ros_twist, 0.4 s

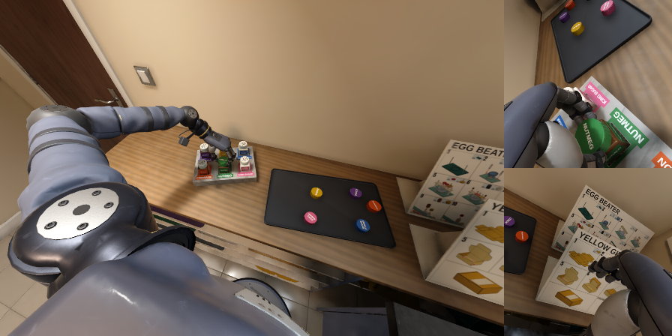R 378 -381 370, 0 0 -100, 100 0 0, 96, tips 15 -12 123, 21 106 124, 4 106 125, -13 107 122, -28 104 102. L 450 415 100, 0 0 -100, -41 91 0, 37, tips 15 -20 124, 24 -72 125, 5 -73 125, -10 -43 56, -22 -42 51. Base. Head 34 50. Camera 113 42 636, 53 35 -77, 55 -83 0

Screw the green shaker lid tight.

right_twist: {linear: {x: 0.000, y: 0.000, z: 0.000}, angular: {x: 0.00, y: 0.00, z: 0.00}}
right_gripper: {position: 0.096}
right_thumb: {thumb_x: 0.000, thumb_y: 0.000, thumb_z: 0.000}
right_index: {index_x: 0.000, index_y: 0.000, index_z: 0.000}
right_middle: {middle_x: 0.000, middle_y: 0.000, middle_z: 0.000}
right_ring: {ring_x: 0.000, ring_y: 0.000, ring_z: 0.000}
right_little: {little_x: 0.000, little_y: 0.000, little_z: 0.000}
left_twist: {linear: {x: -0.001, y: 0.001, z: 0.001}, angular: {x: -0.01, y: 0.00, z: -0.94}}
left_gripper: {position: 0.022}
left_thumb: {thumb_x: 0.000, thumb_y: 0.000, thumb_z: 0.000}
left_index: {index_x: 0.000, index_y: 0.000, index_z: 0.000}
left_middle: {middle_x: 0.000, middle_y: 0.000, middle_z: 0.000}
left_ring: {ring_x: 0.000, ring_y: 0.000, ring_z: 0.000}
left_little: {little_x: 0.000, little_y: 0.000, little_z: 0.000}
cmd_vel: {linear: {x: 0.000, y: 0.000}, angular: {z: 0.000}}
head: {pan: 0.00, tilt: 0.00}
